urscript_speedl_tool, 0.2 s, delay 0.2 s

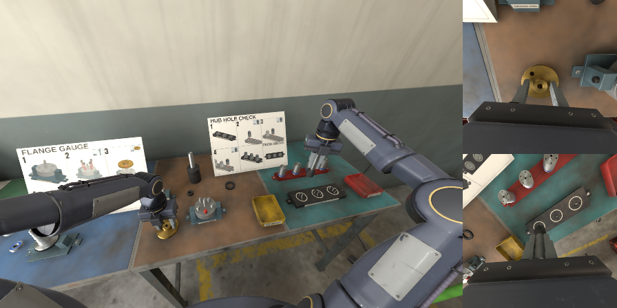R 325 398 461, 0 100 0, 96 0 -29, 16. L -244 562 303, 0 100 0, 99 0 13, 42. Base. Camera 584, 0 60 80, 100 0 0

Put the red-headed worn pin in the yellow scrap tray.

speedl(in_tool([0.000, 0.000, 0.000, 0.00, 0.00, 0.00]), a=5) # right
rq_move(255) # right
speedl(in_tool([0.000, 0.014, -0.196, 0.00, 0.00, 0.00]), a=5) # left
rq_move(157) # left
set_base([0.000, 0.000, 0.00])
